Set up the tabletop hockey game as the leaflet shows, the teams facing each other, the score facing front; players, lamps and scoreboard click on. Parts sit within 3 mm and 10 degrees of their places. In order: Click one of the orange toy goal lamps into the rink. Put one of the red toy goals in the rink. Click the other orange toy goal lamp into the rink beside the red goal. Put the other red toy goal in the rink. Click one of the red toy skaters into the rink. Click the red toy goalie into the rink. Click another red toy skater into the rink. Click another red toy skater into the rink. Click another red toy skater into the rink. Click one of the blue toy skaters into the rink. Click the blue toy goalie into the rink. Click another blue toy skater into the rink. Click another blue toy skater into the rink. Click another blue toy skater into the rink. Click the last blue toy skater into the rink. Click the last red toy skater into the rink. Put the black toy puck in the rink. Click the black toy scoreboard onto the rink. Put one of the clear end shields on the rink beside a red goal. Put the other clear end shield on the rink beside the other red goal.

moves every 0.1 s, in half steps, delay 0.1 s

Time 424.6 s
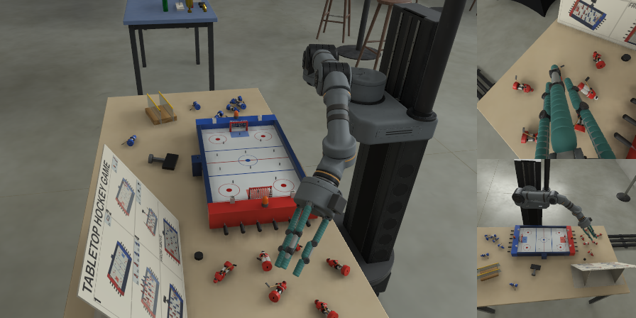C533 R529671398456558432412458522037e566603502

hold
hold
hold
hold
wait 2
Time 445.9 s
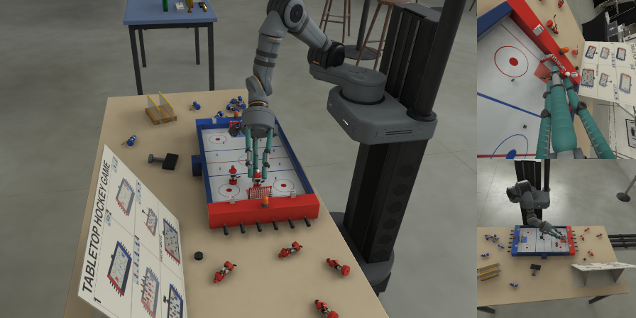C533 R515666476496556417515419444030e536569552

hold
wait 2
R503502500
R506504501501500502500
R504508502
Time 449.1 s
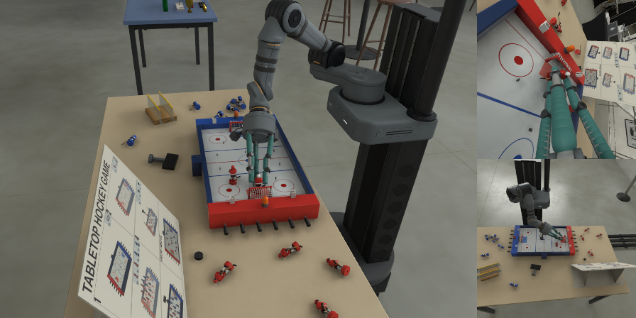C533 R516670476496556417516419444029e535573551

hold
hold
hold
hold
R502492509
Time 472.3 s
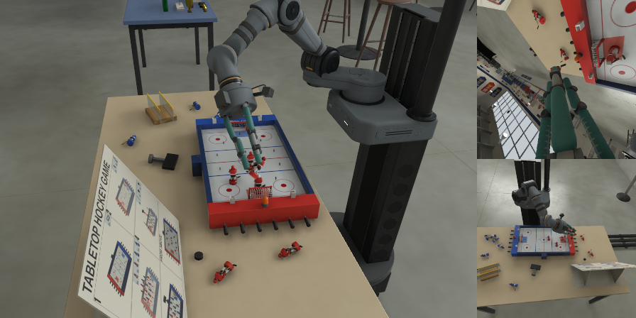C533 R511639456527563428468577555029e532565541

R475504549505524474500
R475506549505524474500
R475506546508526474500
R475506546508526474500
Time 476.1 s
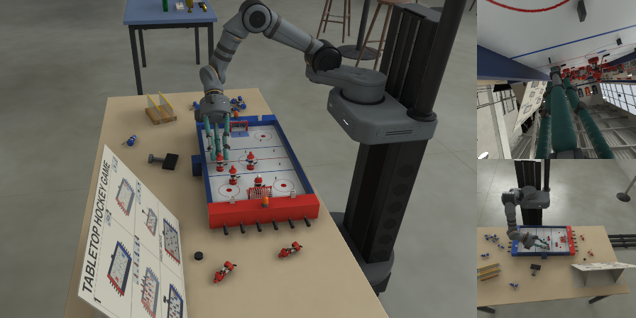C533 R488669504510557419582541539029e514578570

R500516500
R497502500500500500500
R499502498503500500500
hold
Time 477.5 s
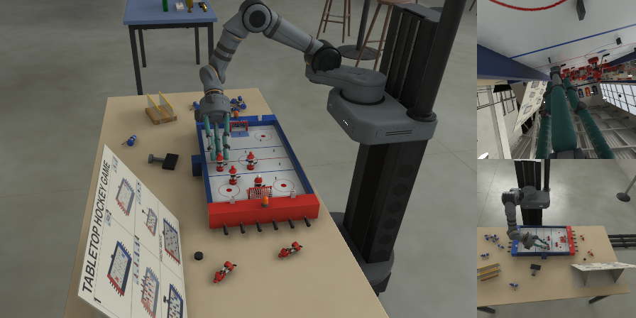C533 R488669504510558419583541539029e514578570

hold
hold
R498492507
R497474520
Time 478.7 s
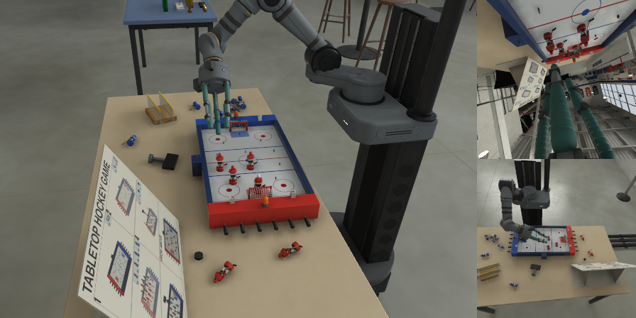C533 R487643509509558419583541539041e526563575

hold
R500500500
hold
B500503500
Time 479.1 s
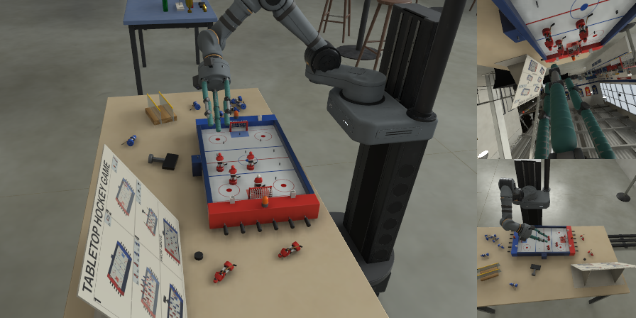C533 R487641509510558419583541539040e526562574

B500511500
B500522500
B500534500
B500545500
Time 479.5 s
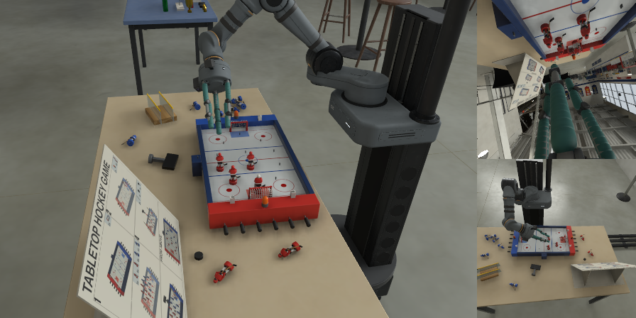C533 R488641503509558419583541539041e527562570

B500553500
B500559500
B500563500
B500564500
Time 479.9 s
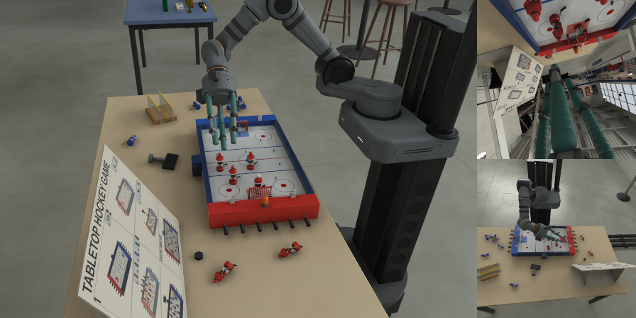C533 R493641479510558419583541539041e531562548

B500563500
B500561500
B500556500
B500548500
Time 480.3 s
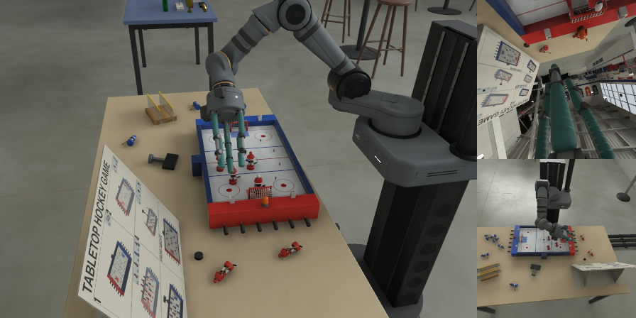C533 R498641452510558419583541539040e536562521

B500539500
R498500504500500500500 B500529500
B500518500
R500500503
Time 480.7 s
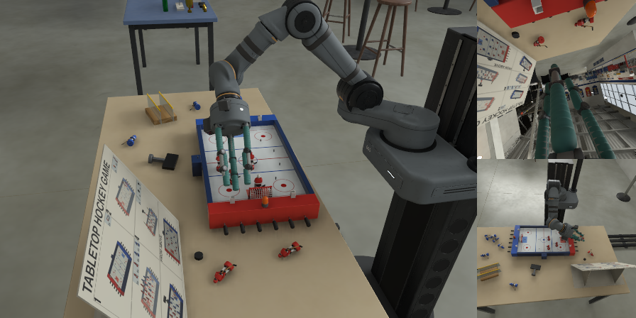C533 R501642436510558419583541539040e540562503

hold
hold
hold
hold
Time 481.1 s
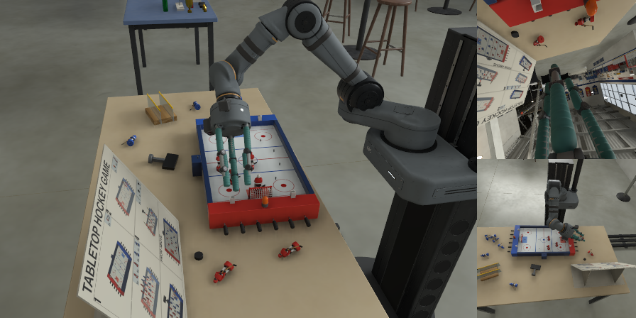C533 R500641436509558419583541539041e540562502

hold
hold
R500500497503500500494
R497502480512498503500
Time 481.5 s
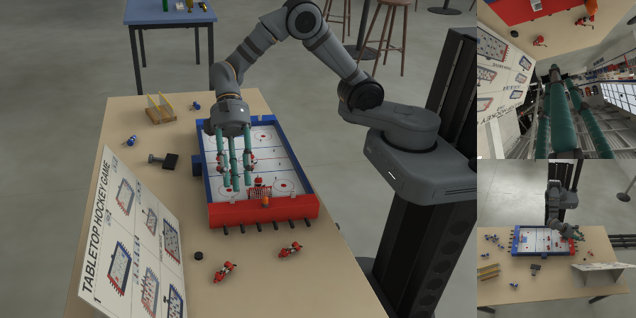C533 R501642436509558419583541539040e540562501

R491506459524498505500
R487514447532498506500
R485522444535498506500
R486528445535498506500
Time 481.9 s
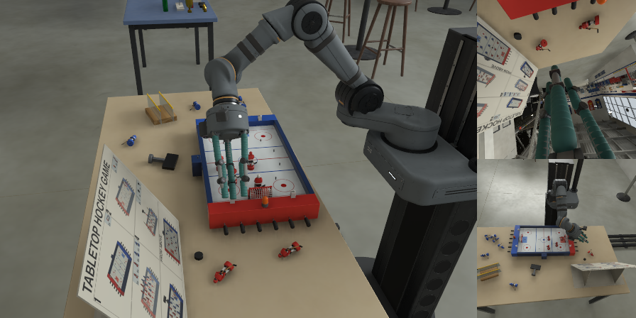C533 R498644427509572432581535548035e541560492

R486532445534498509500
R485536446534498509500
R486538448536498508500
R488542451536498508500
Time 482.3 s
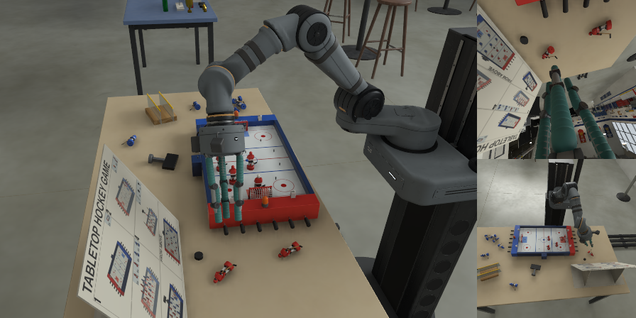C533 R495651416507588453578524557035e539562475

R488544454534498509500
R487548457534496509500
R488550461534496509500
R492554469534498509500
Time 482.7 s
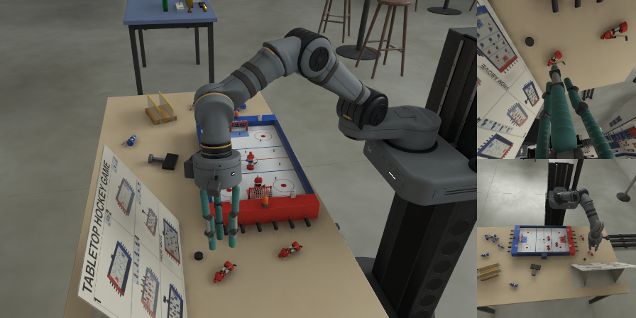C533 R492660406504597477576512564035e536569455

R495552476532498509500
R496540485525498506500
R497528492515500504500
R499514498507500502500
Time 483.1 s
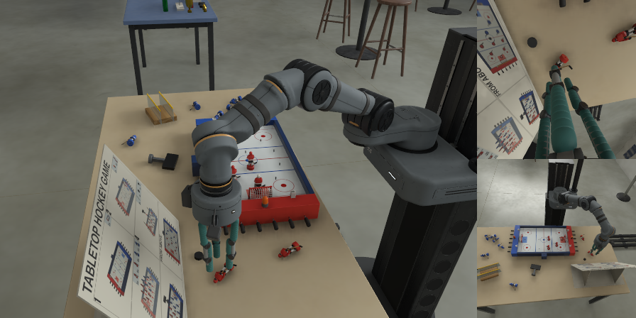C533 R490670401501600498575501567035e535580438

hold
R500500500
hold
R498502501
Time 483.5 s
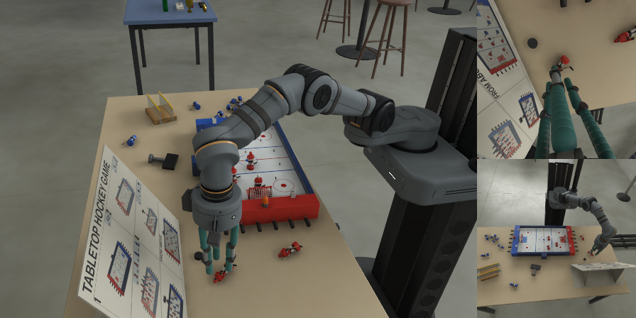C533 R490671401500600500575500567035e535582436

R498514501502500499500
R498526501
R497534500
R498536501
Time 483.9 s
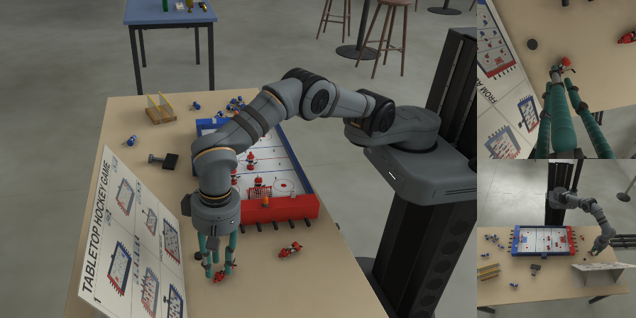C533 R490675401500600501575499567035e534584436

R500532500
R500526500
R500518500
R500510500500500500487
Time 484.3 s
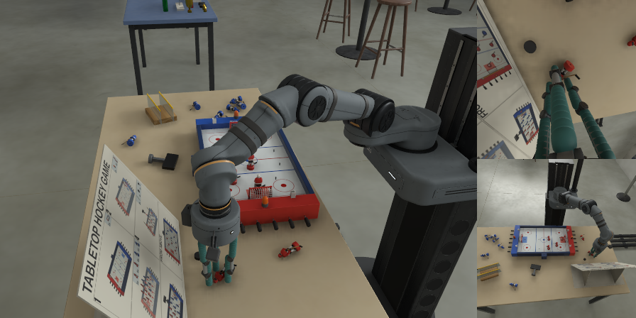C533 R490682401501600501575499567035e533587435

R500506500
hold
hold
hold
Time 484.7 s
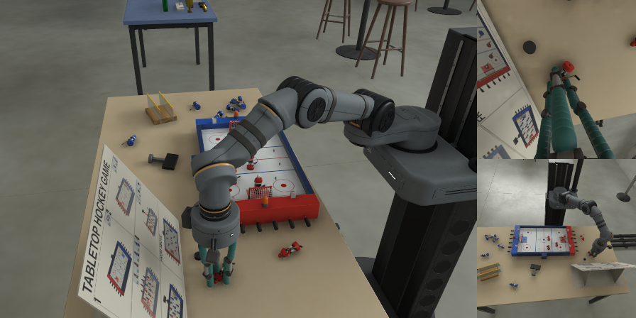C533 R490683401501600501575499567027e533588435

hold
R500500500500500500493
hold
R500498500
R500484500
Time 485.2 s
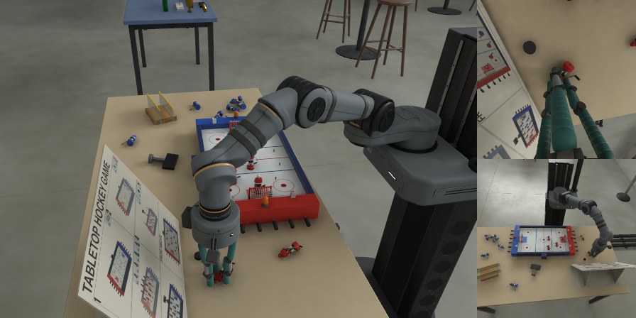C533 R490683401501600501575499567027e533588435

R500470500
R500466500
R500474500
R500486500
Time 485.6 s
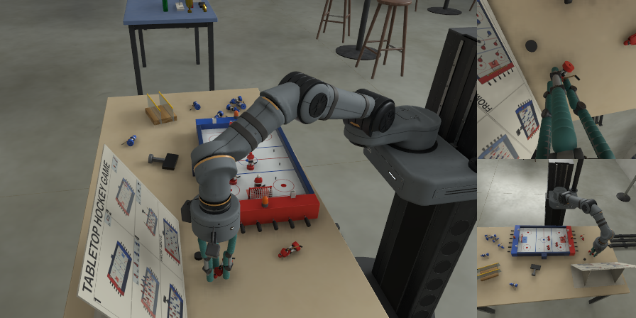C533 R490677401500600500575499567026e534586435

R502496499500500500500
hold
hold
R527480512500490500500
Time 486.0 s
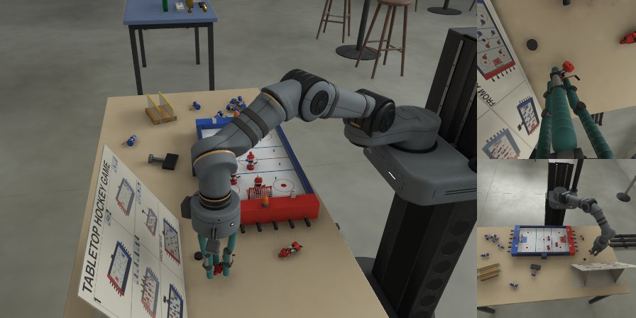C533 R490676401500600500575500567026e534585435

R555460523500478500500
R575456533500472500500
R589468538502470499500
R595482539502468499500
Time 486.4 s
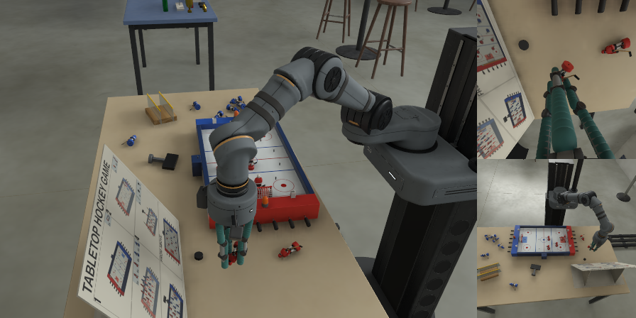C533 R500669405499600500565501576026e541572441

R597490539500468497500
R597498542502468496500e549460541
R596504540502468496500e546466538
R596508540500466497500e545470533
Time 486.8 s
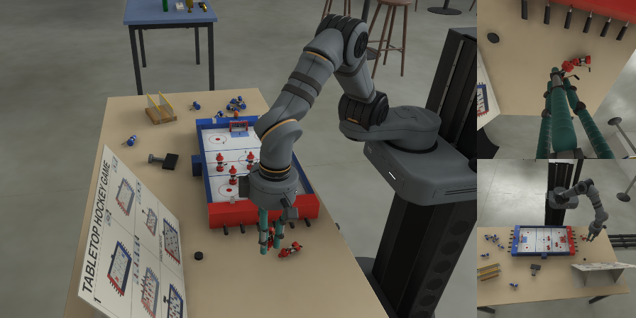C533 R521667413499600500545501589026e554559450

R597514539502466499500e546474531
R595524539502468499500e540482520
R588532537500470497500
R573540530500472497500
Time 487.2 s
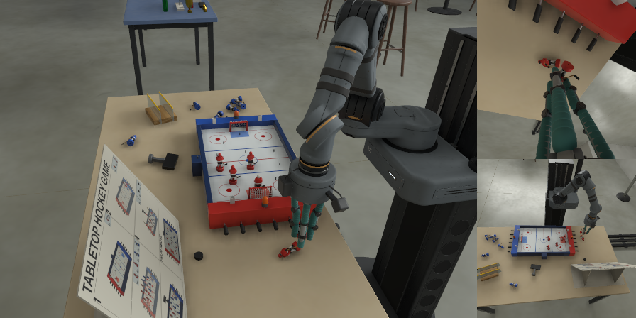C533 R542670421498600500521501598026e564553456

R558546524502476499500
R536544515500486497500
R518534507500494497500
R505522504
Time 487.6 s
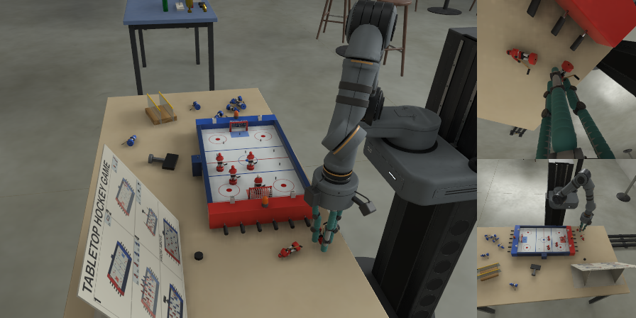C533 R555679425499600500504500600026e568554453

R500512500500498500500
hold
hold
R500500500
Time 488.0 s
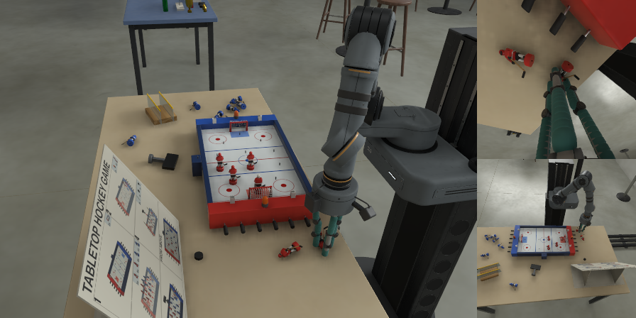C533 R556682426500600500502500600026e567556451

hold
R500500500500500500512
hold
hold
hold
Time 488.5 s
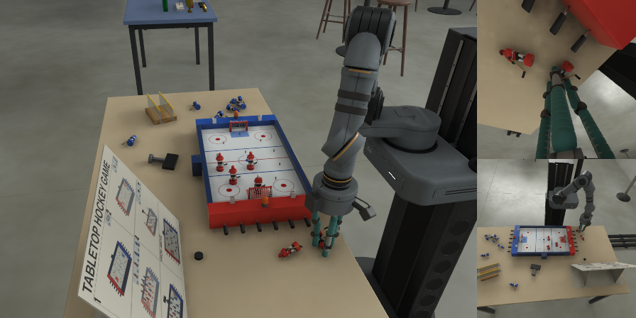C533 R556682426500600500502500600033e567556451

R500498500
R500482500
R500466500
R500456500502502503500
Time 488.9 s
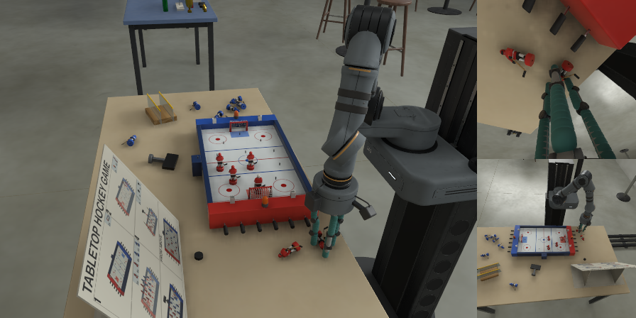C533 R556681426500600500502500600038e568555452

R501454502505506504500
R500464500512510506500
R500474500517514512500
R499484498520518517500
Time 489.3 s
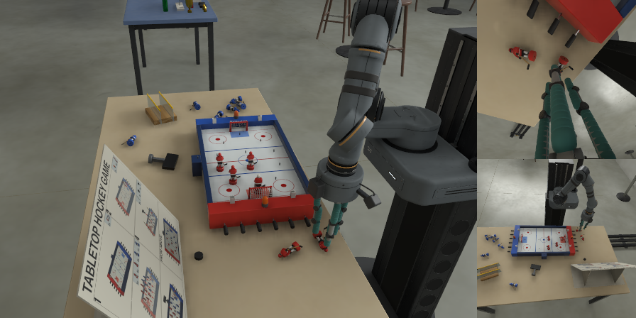C533 R556671426497600504506496600038e572551456

R499488498523520518500
R499490496524520519500
R500492493523520520500
R501494492522520519500
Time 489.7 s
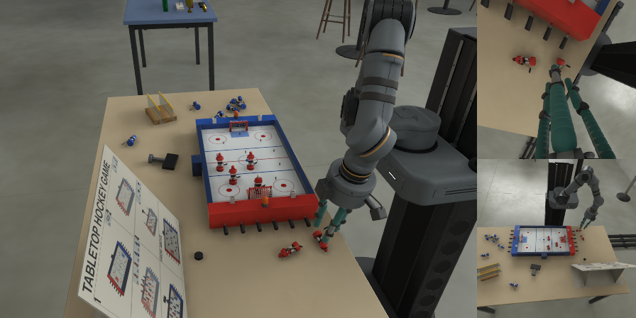C533 R556668425487597521522482596038e575552447

R504496492523520518500
R504498492523520518500
R503502490522520519500
R502504493522520519500
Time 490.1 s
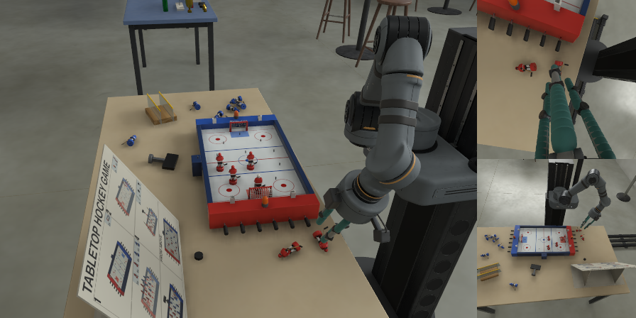C533 R556667423480589540539470587038e578557433

R502504493523518518500
R502506496523518518500
R503510498522520519500
R502510499522520519500
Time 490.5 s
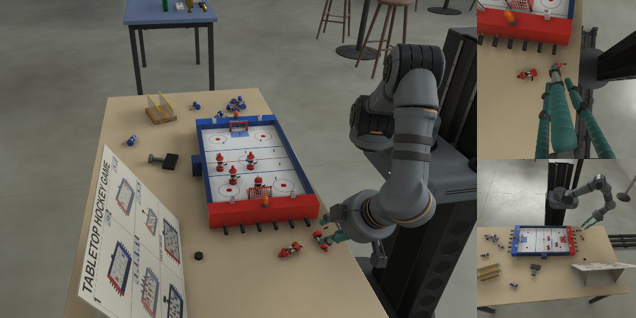C533 R557668422477578559556461573038e580566418

R500510500522518519500
R500510503520518517500
R499508506519516516500
R499506506514512512500
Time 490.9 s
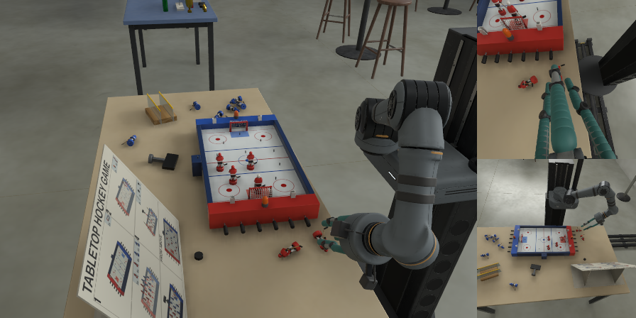C533 R557670422478564574571459557038e580578405

R500504503509508508500
hold
R500502500
R500500500500500500500
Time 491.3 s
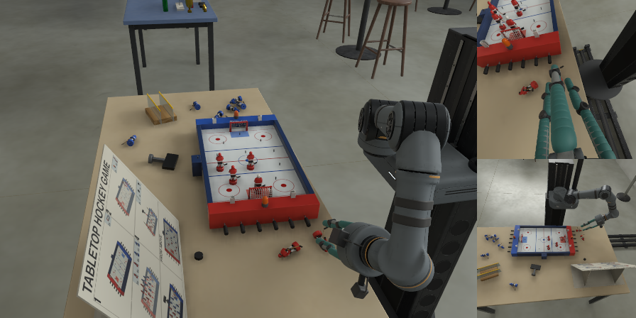C533 R557671423480556580577459548038e579584400

hold
hold
R499516506500492500500
R498530514500486500500
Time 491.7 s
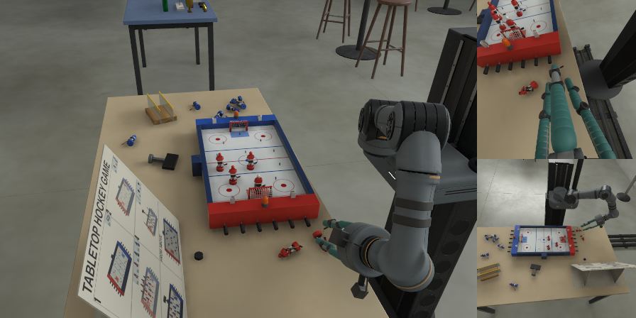C533 R557671423479556580577459549038e579584400

R498534517
R496530515
R494522512
R496512508499498498487
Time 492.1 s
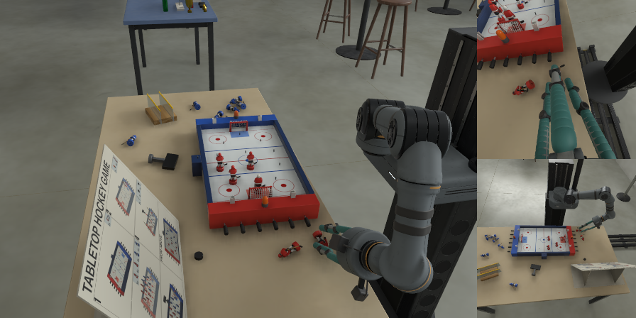C533 R556678426475556579574459553038e581587400

R498504504
R500502503500500500500
hold
hold
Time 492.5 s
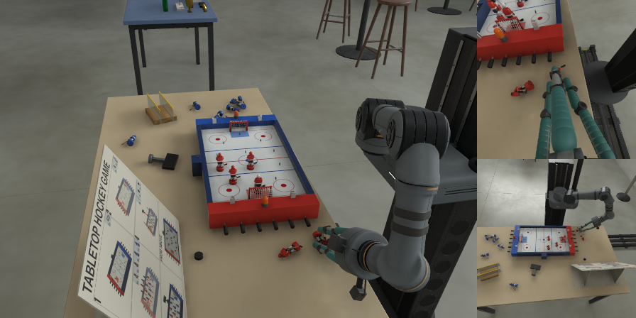C533 R556679427474556579574459553030e580588400

R500500500500500500492
hold
hold
R500498500
R500484500
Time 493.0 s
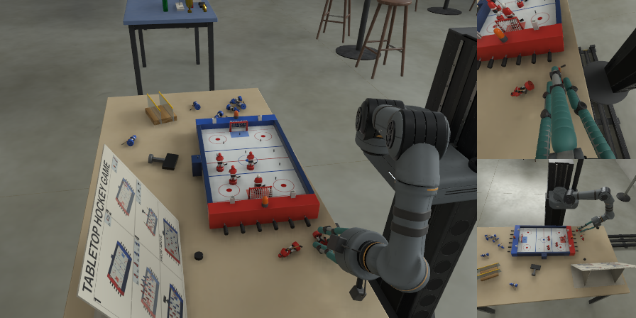C533 R556679427474556579574459553030e580588400

R500470500
R501468502
R500474503
R498484501
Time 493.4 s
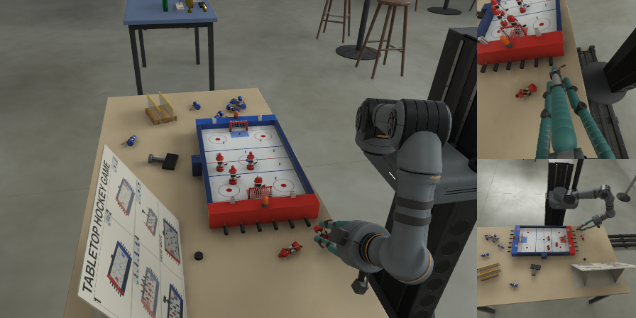C533 R556674428474556579574459554030e580584402

hold
hold
hold
R497476510490502497500
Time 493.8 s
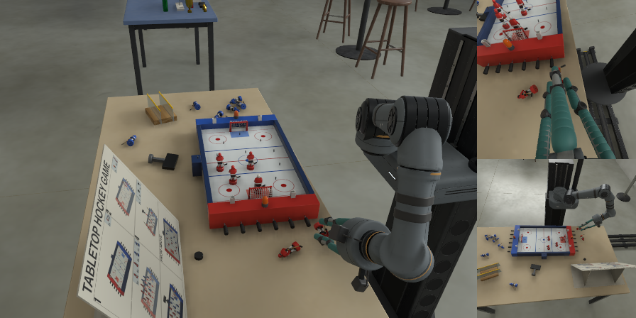C533 R556672428474556579574458553030e580583402

R494450519479502496500
R491442534470502493500
R490446543468504491500
R486456548468506491500
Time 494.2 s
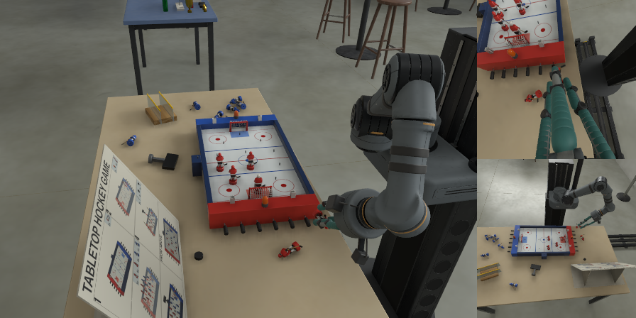C533 R554663433477570568573466559030e579568416

R485464554467506493500
R485470559466504491500
R484472562466504491500
R483478563466504491500
